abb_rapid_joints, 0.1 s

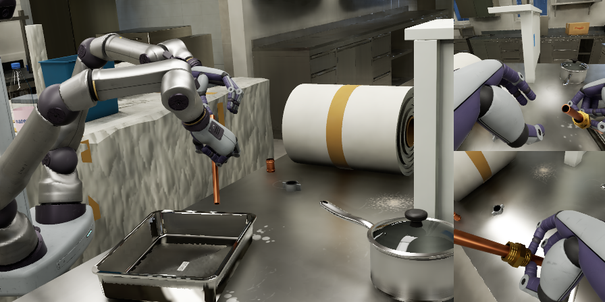R joints -8 37 53 9 73 21, 594 -155 1071, -35 60 -72, 91 4 -41, 0, tips 17 38 113, 24 63 115, 5 32 79, -11 28 70. L joints -32 26 85 -22 21 46, 602 -30 1169, 15 -58 -80, -97 4 -22, 43, tips 16 -22 137, 25 -81 138, 6 -82 138, -15 -83 134. Camera 837 -1513 1472, -15 95 -27, 99 13 -9
T_ROB_R: MoveAbsJ [-7.9,37.3,52.6,9.1,73.0,21.0], vmax, fine, tool0;
T_ROB_R: g_MoveTo 0.0;
T_ROB_R: Set_thumb [16.7,37.6,113.4];
T_ROB_R: Set_index [24.1,62.6,114.7];
T_ROB_R: Set_middle [5.5,32.2,78.9];
T_ROB_R: Set_ring [-11.0,27.9,70.3];
T_ROB_L: MoveAbsJ [-32.0,25.7,85.3,-22.5,21.2,46.2], vmax, fine, tool0;
T_ROB_L: g_MoveTo 43.2;
T_ROB_L: Set_thumb [16.4,-22.0,136.6];
T_ROB_L: Set_index [25.2,-81.3,138.4];
T_ROB_L: Set_middle [5.5,-82.0,137.6];
T_ROB_L: Set_ring [-14.7,-83.1,134.2];

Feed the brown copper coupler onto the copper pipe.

T_ROB_R: MoveAbsJ [-8.0,37.3,52.5,9.0,73.1,21.0], vmax, fine, tool0;
T_ROB_R: Set_thumb [17.1,41.5,110.2];
T_ROB_R: Set_index [23.1,55.5,110.0];
T_ROB_R: Set_middle [5.5,32.3,78.9];
T_ROB_R: Set_ring [-10.9,27.9,70.2];
T_ROB_L: MoveAbsJ [-29.9,25.1,90.5,-40.9,22.6,66.0], vmax, fine, tool0;
T_ROB_L: g_MoveTo 44.2;
T_ROB_L: Set_thumb [16.4,-21.0,136.6];
T_ROB_L: Set_index [25.4,-81.5,137.9];
T_ROB_L: Set_middle [5.5,-81.8,137.6];
T_ROB_L: Set_ring [-14.8,-82.9,134.1];
